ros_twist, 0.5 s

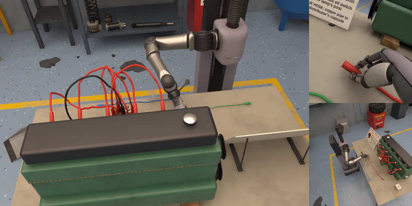R 407 -291 27, 4 51 -86, 100 -8 0, 0, tips 16 34 104, 17 57 107, 5 29 64, -10 66 102. Base. Camera 1331 -514 1102, -69 4 -72, 10 99 -4

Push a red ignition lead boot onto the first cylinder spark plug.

twist: {linear: {x: 0.001, y: 0.001, z: 0.021}, angular: {x: 0.70, y: -0.07, z: 0.01}}
gripper: {position: 0.000}
thumb: {thumb_x: 0.000, thumb_y: 0.000, thumb_z: 0.000}
index: {index_x: 0.000, index_y: 0.000, index_z: 0.000}
middle: {middle_x: 0.000, middle_y: 0.000, middle_z: 0.000}
ring: {ring_x: 0.000, ring_y: 0.000, ring_z: 0.000}
cmd_vel: {linear: {x: 0.000, y: 0.000}, angular: {z: 0.000}}
